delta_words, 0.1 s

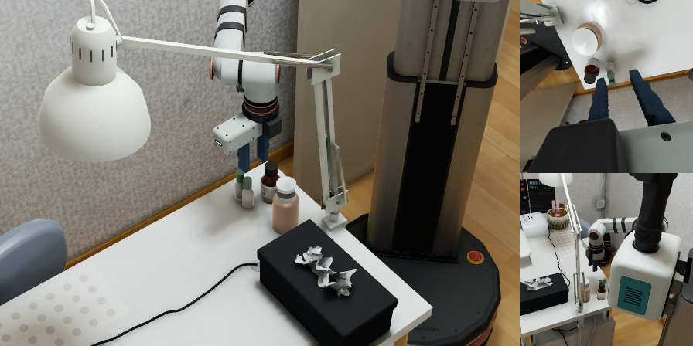R -4 1177 1222, -1 100 -1, -75 -1 -66, 36. Camera 1348, 0 71 71, 100 0 0

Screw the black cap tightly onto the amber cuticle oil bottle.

done
